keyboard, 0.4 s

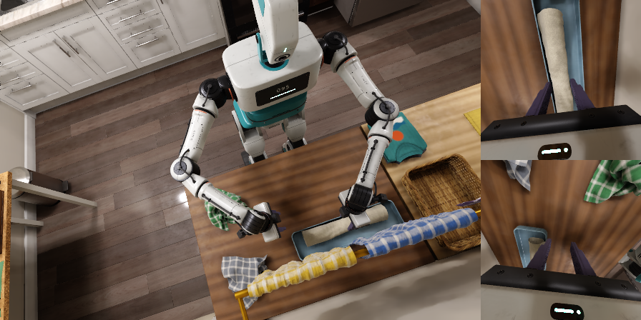R 10 1055 119, 32 94 11, -31 0 95, 50. L 275 1087 121, 6 98 -19, 30 -20 -93, 49. Base. Camera 1976, -13 93 34, 99 14 0

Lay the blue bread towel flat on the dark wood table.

R> d2 r1 k2 L> d1 r2 w3 k1
